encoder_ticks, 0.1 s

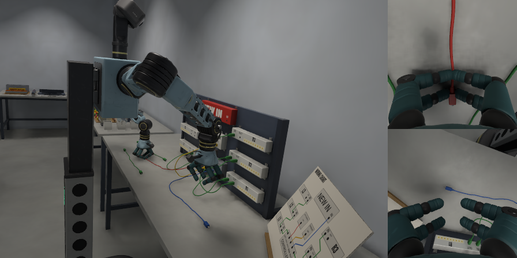R joints 42 106 -73 130 78 -58 -77, 288 -401 174, 2 1 -100, -30 95 0, 24, tips 19 -20 109, 19 20 109, -19 20 109, -19 -20 109. L joints 4 73 -54 106 51 -53 58, 285 367 -9, -1 2 -100, -95 -31 0, 0, tips 19 5 108, 19 -6 107, -19 -11 108, -19 11 107. Torso joints 805. Base. Camera -184 -1214 589, 44 87 -22, 90 -43 9
2522,3250,1213,3533,2941,1388,1168,24,19,-20,109,19,20,109,-19,20,109,-19,-20,109,2097,2878,1434,3259,2633,1445,2703,0,19,5,108,19,-6,107,-19,-11,108,-19,11,107,805,0,0,2048

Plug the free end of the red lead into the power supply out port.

2522,3250,1213,3533,2940,1388,1168,24,19,-21,108,19,20,109,-19,21,109,-19,-20,109,2098,2890,1437,3277,2636,1436,2710,0,19,-9,94,19,14,87,-19,10,86,-19,-10,86,805,0,0,2048
